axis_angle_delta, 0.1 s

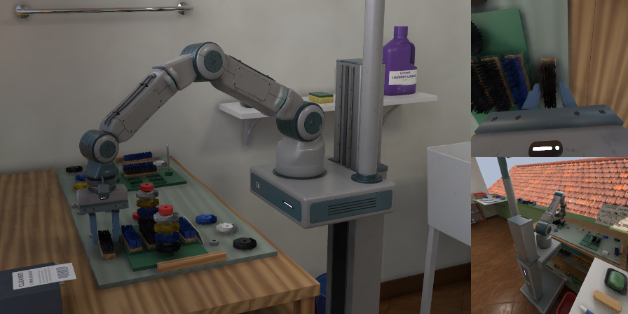R 681 158 928, 1 -1 -100, 100 -4 1, 38. Base. Camera 896 1451 1465, -38 -89 -26, -92 40 -2

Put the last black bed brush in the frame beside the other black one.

position: -0.1 0.0 -1.1; rotation: -0.53 -0.84 -0.10 0.1
base: 0.0 0.0 0.0
